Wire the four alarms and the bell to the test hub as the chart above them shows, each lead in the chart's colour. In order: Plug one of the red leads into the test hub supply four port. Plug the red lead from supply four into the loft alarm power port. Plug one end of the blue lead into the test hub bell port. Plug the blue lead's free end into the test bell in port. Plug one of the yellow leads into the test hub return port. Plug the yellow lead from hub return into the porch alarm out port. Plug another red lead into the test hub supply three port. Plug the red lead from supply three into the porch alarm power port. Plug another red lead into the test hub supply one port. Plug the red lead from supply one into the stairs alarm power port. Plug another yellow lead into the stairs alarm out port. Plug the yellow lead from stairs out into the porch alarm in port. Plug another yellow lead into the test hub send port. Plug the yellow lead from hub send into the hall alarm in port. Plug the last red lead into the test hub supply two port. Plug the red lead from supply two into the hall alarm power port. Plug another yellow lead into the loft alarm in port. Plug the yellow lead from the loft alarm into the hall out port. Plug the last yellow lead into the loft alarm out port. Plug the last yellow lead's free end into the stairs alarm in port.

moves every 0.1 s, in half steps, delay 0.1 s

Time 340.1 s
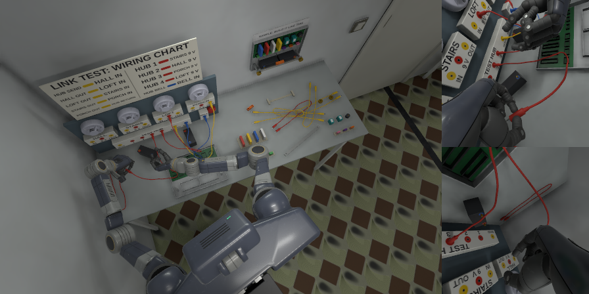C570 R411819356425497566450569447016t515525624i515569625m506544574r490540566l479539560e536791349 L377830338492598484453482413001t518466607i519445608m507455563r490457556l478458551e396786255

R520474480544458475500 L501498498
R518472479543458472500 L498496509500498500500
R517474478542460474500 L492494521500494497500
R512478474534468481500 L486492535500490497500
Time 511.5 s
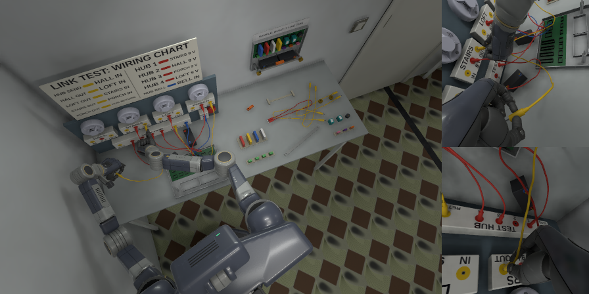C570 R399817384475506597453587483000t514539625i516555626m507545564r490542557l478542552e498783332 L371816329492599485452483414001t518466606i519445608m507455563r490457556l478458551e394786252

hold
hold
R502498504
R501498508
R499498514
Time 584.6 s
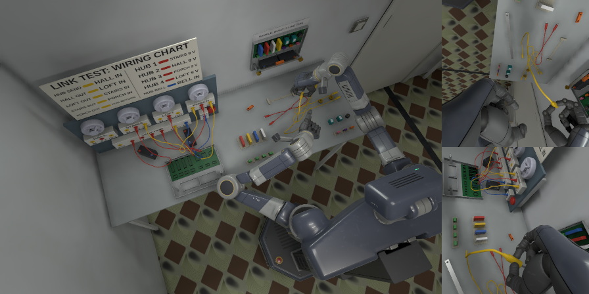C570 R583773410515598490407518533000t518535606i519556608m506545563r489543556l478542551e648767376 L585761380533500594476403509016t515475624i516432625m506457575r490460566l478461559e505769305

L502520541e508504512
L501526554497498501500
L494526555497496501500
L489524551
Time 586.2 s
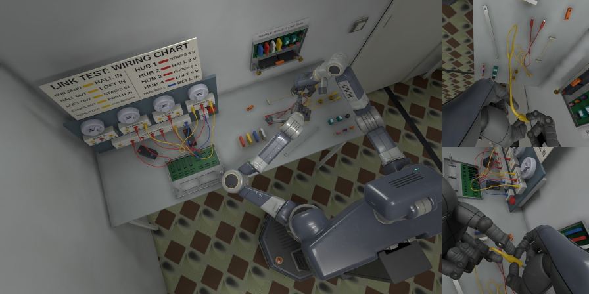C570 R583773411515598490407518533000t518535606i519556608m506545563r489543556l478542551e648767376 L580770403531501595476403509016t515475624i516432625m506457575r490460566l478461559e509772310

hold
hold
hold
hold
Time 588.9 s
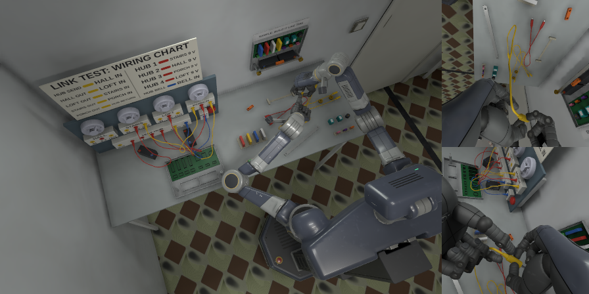C570 R583773411515598490407518533000t518535606i520556608m506545563r489543556l478542551e648767376 L580770403531501595476403509016t515475624i516432625m506457575r490460566l478461559e509772310

hold
Lt500496500i500504500
L503498499t500496500i500504500
Li500504500
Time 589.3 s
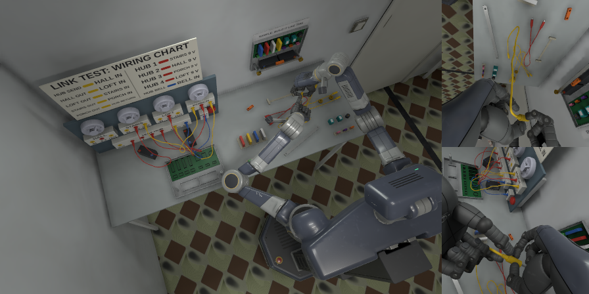C570 R583773411515598490407518533000t517535606i521555608m506545563r489543556l478542551e648767376 L580770403531501595476403509009t515470624i516436625m506457574r490460566l478461559e509772310

Lt500496500i500504500
L501498498t499496500i500505500
Li500505500
Lt500496500i501505500
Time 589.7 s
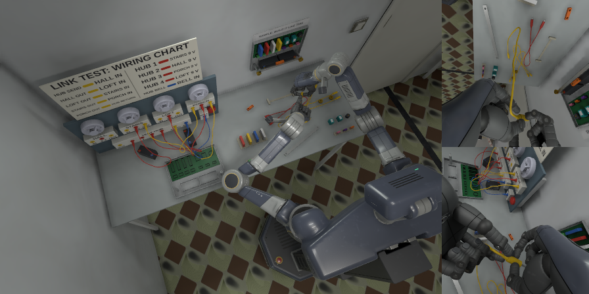C570 R583773411515598490407518533000t517535606i521555608m506545563r489543556l478542551e648767376 L580770403531501595476403509002t515465624i516440626m506457574r490460566l478461559e509772311

Rt503511495i501487491 Lt500496500i500505500
Lt500496500i500506500
Li501505499
Lt501492498i502510497m500500497r500500498l501499498
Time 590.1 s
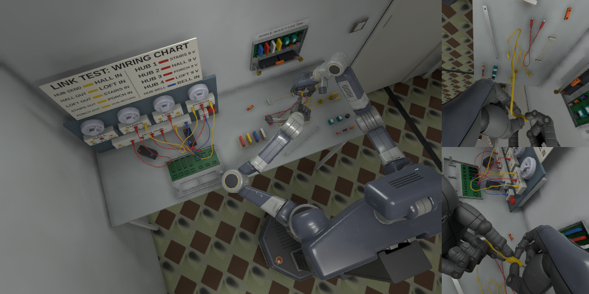C570 R583773411515598490407518533001t518535606i519555608m506545563r489543556l478542551e649767376 L580770403531501595476403509000t515462625i516444627m506457574r490460566l478461559e509772310

Lt501490497i502511496r500500497
Lm500500497l501500497
Lm500500497r500500497l500500498
Lm500500497r500500497l500500498
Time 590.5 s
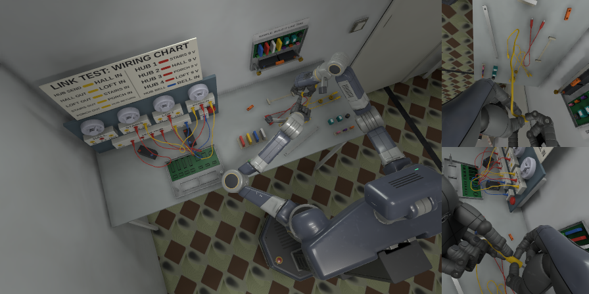C570 R583773411515598490407518533001t518535606i519555608m506545563r489543556l478542551e649767376 L580770403531501595476403509000t515462625i516446626m506457571r490460563l479461557e509772310

hold
Lm500500497r500500497l501499498
Lm500500497l501499498
Lt500490497m500500497r500499498l500499498
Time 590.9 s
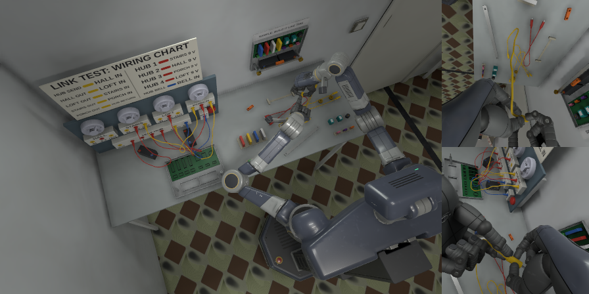C570 R583773411515598490407518533001t518535606i519555608m506545563r489543556l478542551e649767376 L580770403531501595476403509000t515462625i516445626m506456568r490460560l479460554e509772310

Lm500500497r500499498l500499498
Lm500499498
hold
Rt501509496i502490493 Lm500499499r500499499
Rt501503499i501496498
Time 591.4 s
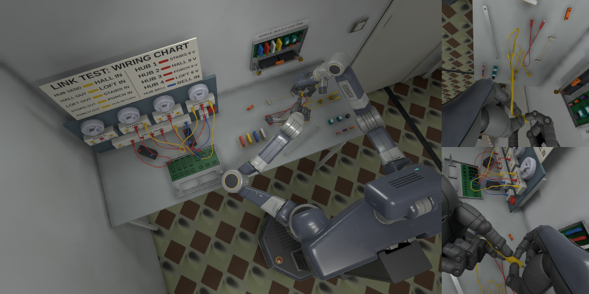C570 R583773411515598490407518533001t518535606i519555608m506545563r489543556l478542551e649767376 L580770403531501595476403509000t515461625i516445626m506456564r490459557l479459552e509772310

Rt500499500i500501500
Rt501498500i500502500
Rt500496501i499503500 Lt501493498i501508498
Rt500496501i499504500 Lt501494498i501507498m500501502r500500501l500501501
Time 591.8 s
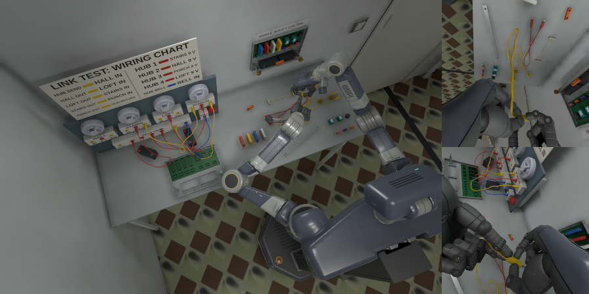C570 R583773411515598490407518533004t518533606i519557608m506545563r489543556l478542551e649767376 L580770403531501595476403509000t515461625i516445626m506455564r490458557l479459552e509772311

Rt500491500i499510499m500499505r500498503l500499501 Lm500501503r500500502l500501502
Rt499492500i499508500m500499506r500498506l501498505
Rm500500506r500499504l501498504 Lt501493498m500500502r500500502
Rt500501500m500500506r500501505l501499506
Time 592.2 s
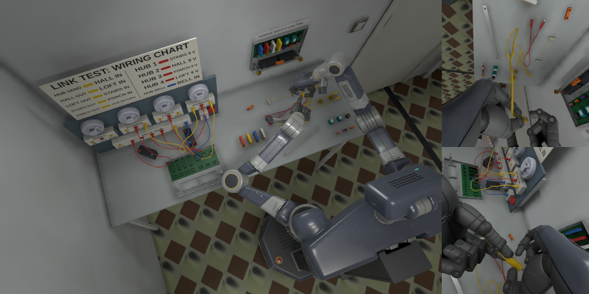C570 R583773411515598490407518533017t517524607i517566608m506544568r490541560l478540554e648767376 L580770403531501595476403509000t515462625i517446626m506456566r490458559l478460554e509772311

R503498499t500504500m500499505r500500505
R503494503m500499504l500499504
R505486508r500499503l500500502
R511472517m500500501
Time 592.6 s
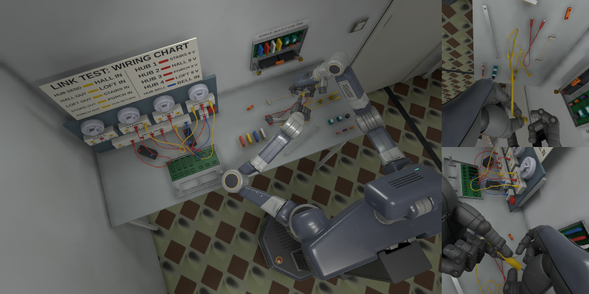C570 R583772411515598490407518533014t517527607i517567608m506544573r490541565l478539559e648765377 L580770403531501595476403509000t514462625i517446626m506456567r490458560l478460554e509772311

R515464527
R525480529502506501500
R537508527503512503500
R550546525505518504500
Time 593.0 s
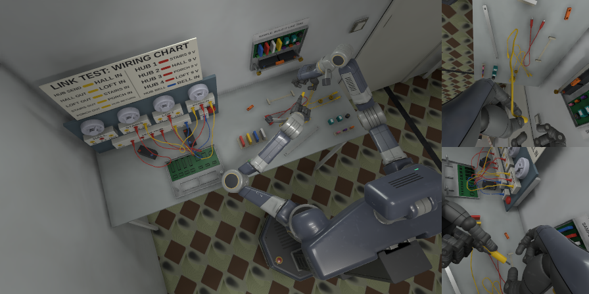C570 R587767417514598490408517536013t517527607i517567608m506544574r490540566l478539559e651762378 L580770403531501595476403509000t514462625i517446626m506456567r490458560l478460554e509772311

R556578521506522507500
R558592517506522507500e564590488
R556594515507522505500
R549596512507520505500
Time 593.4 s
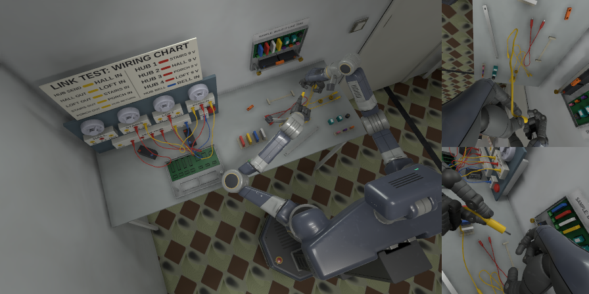C570 R599785423509599493415511551013t517527607i517567608m506544574r490540566l478539559e664781375 L580770403531501595476403509000t514462625i517446626m506456567r490458560l478460554e509772311

R541600511505516504500
R535602509503514503500
R533604508503514503500
R533604508506514502500
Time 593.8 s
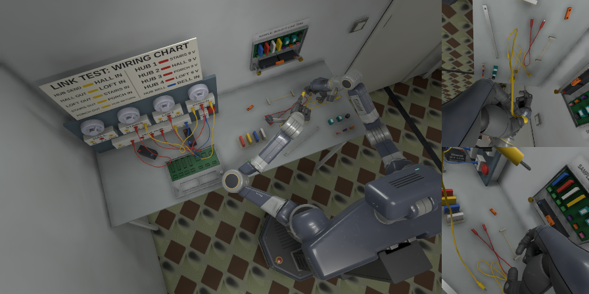C570 R607807426505600495422507562013t517527607i517567608m506544574r490540566l478539559e672799366 L580770403531501595476403509000t514462625i517446626m506456567r490458560l478460554e509772311

R533604508506512502500
R531604508503512503500e522550453
R531604508503514503500
R529602507505512504500
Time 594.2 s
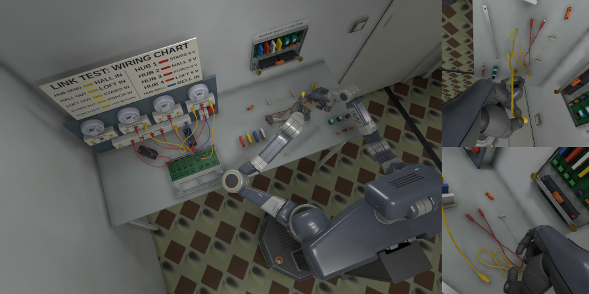C570 R614831428502600497428503569013t517527607i517567608m506544574r490540566l478539559e676811355 L580770403531501595476403509000t514462625i517446626m506456567r490458560l478460554e509772311

R528598506504510501500
R519590505502508501500
R510578502502504501500
R504556500
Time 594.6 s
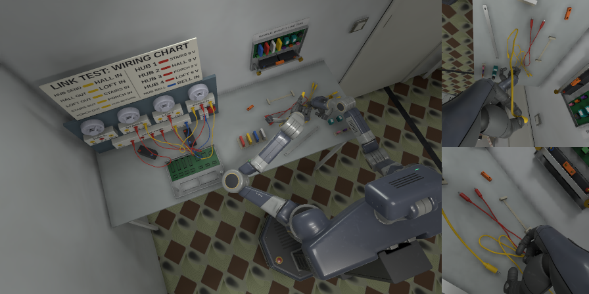C570 R619852430500600499433501574013t517527607i517567608m506544574r490540566l478539559e676817347 L580770403531501595476403509000t514462625i517446626m506456567r490458560l478460554e509772311

R501534498
R500516496
hold
hold
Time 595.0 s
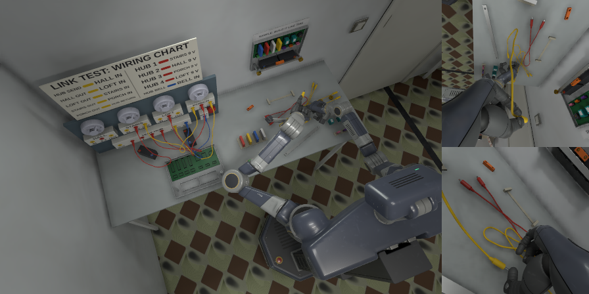C570 R620859430500600499433501574013t517527607i517567608m506544574r490540566l478539559e676818345 L580770403531501595476403509000t514462625i517446626m506456567r490458560l478460554e509772311

hold
hold
hold
R500496500
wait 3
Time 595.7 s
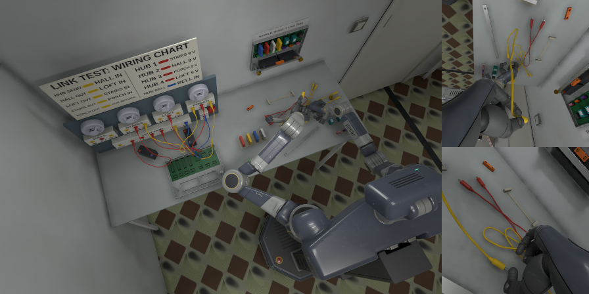C570 R619859430500600499433501574013t517527607i517567608m506544574r490540566l478539559e676818345 L580770403531501595476403509000t514462625i517446626m506456567r490458560l478460554e509772311

R497510497
R493522495502502501500
R489532494
R489536494
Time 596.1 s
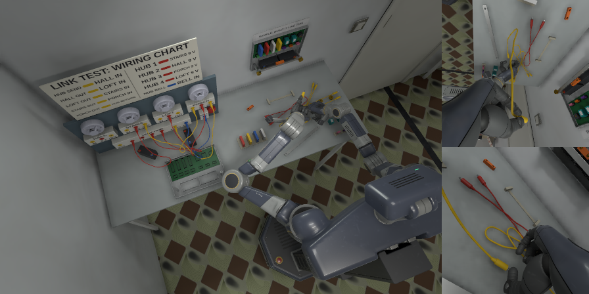C570 R618863430500600500434500575013t517527607i517567608m506544574r490540566l478539559e675819344 L580770403531501595476403509000t514462625i517446626m506456567r490458560l478460554e509772311

R495534496
R499530497502500501500
R499520497
R501512498
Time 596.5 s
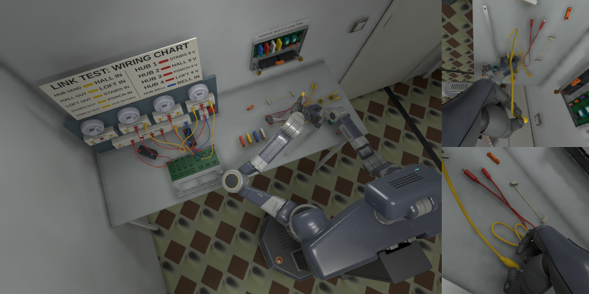C570 R617870429500600500434500575013t517527607i517567608m506544574r490540566l478539559e674819343 L580770403531501595476403509000t514462625i517446626m506456567r490458560l478460554e509772311

R501506498
hold
hold
hold
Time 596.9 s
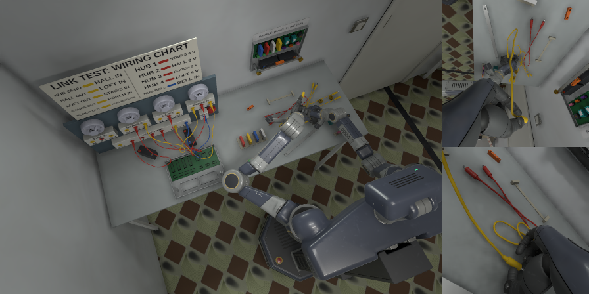C570 R617871430500600501434499575013t517527607i517567608m506544574r490540566l478539559e674820343 L580770403531501595476403509000t514462625i517446626m506456567r490458560l478460554e509772311

Rt501505500i501495500
hold
Ri500495500
Ri500495500
Ri501495500
